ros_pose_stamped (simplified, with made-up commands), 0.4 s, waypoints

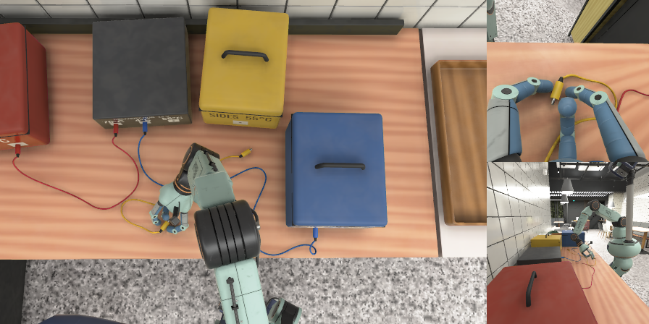R 205 402 9, -72 22 -66, 27 96 3, 23, tips 0 -34 139, 4 2 144, 18 -11 96. Base. Camera 249 185 1192, 17 6 -98, 41 -91 2
pose: {position: {x: 0.2045, y: 0.4016, z: 0.0094}, orientation: {x: -0.119, y: -0.904, z: -0.071, w: 0.405}}
gripper: {position: 0.0234}
thumb: {thumb_x: 0.0000, thumb_y: -0.0340, thumb_z: 0.1392}
index: {index_x: 0.0043, index_y: 0.0016, index_z: 0.1444}
middle: {middle_x: 0.0176, middle_y: -0.0106, middle_z: 0.0955}
base: {forward: 0.0000, left: 0.0000, turn_left: 0.000}

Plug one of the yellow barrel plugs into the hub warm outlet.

pose: {position: {x: 0.2073, y: 0.3919, z: 0.0336}, orientation: {x: -0.171, y: -0.904, z: -0.073, w: 0.385}}
gripper: {position: 0.0233}
thumb: {thumb_x: 0.0000, thumb_y: -0.0339, thumb_z: 0.1392}
index: {index_x: 0.0041, index_y: 0.0016, index_z: 0.1444}
middle: {middle_x: 0.0177, middle_y: -0.0107, middle_z: 0.0955}
base: {forward: 0.0004, left: -0.0003, turn_left: 0.000}
